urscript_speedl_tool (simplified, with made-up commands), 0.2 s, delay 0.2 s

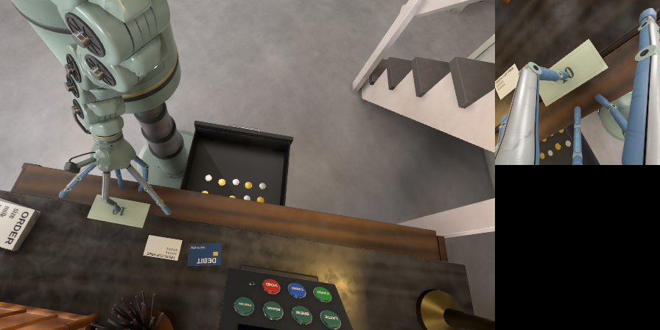R -288 705 186, -7 90 -44, 13 45 89, 75, tips 0 -41 191, 138 -45 166, 26 36 191, -26 36 191, -138 -45 166. Camera 866, 7 92 38, 100 -8 0

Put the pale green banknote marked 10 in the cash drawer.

speedl(in_tool([-0.001, -0.026, 0.008, 0.22, 0.02, -0.01]), a=5)
rq_move(180)
set_thumb([0.000, 0.046, 0.000])
set_index([0.000, 0.000, 0.000])
set_middle([-0.031, -0.036, 0.000])
set_ring([0.031, -0.036, 0.000])
set_little([0.000, 0.000, 0.000])
